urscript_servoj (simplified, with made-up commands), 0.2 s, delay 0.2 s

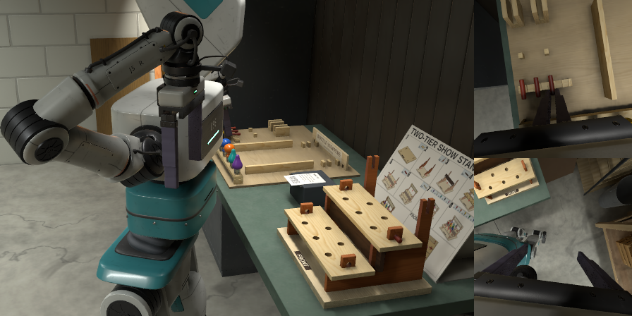R joints 27 119 29 122 149 -115 47, 180 -320 371, 0 0 -100, 0 -100 0, 128. L joints 102 126 -95 48 90 -81 -50, -18 825 37, 18 9 -98, 47 -88 0, 11. Torso joints 392. Base. Camera 498 -1252 786, -21 90 -37, 97 23 2
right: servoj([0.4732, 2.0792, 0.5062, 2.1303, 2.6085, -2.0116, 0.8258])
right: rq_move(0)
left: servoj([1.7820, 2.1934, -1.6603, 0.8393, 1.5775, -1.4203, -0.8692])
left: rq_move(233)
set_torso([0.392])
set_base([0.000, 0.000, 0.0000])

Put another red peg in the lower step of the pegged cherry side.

right: servoj([0.4742, 2.0773, 0.5051, 2.1305, 2.6075, -2.0127, 0.8258])
left: servoj([1.7293, 2.1985, -1.5919, 0.8655, 1.5813, -1.4590, -0.8493])
left: rq_move(255)
